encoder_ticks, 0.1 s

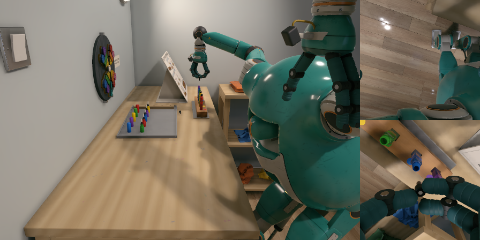R joints -51 65 93 95 -87 110 -148, 125 -685 164, -4 -5 -100, 51 -86 2, 2, tips 0 -11 130, 12 10 131, -12 6 130. L joints 170 105 -82 130 -34 116 -17, 242 285 309, 0 0 -100, 0 -100 0, 126, tips 0 75 145, 12 -74 147, -12 -74 147. Torso joints 360. Base. Camera 580 645 441, -23 -91 -35, -97 25 0
1468,2782,3106,3132,1058,3302,362,2,0,-11,130,12,10,131,-12,6,130,3981,3247,1116,3533,1656,3365,1854,126,0,75,145,12,-74,147,-12,-74,147,360,0,0,2048

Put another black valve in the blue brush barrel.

1472,2778,3095,3138,1055,3293,368,0,0,-9,128,12,6,129,-12,5,130,3981,3247,1116,3533,1656,3365,1854,126,0,75,145,12,-74,147,-12,-74,147,360,0,0,2048
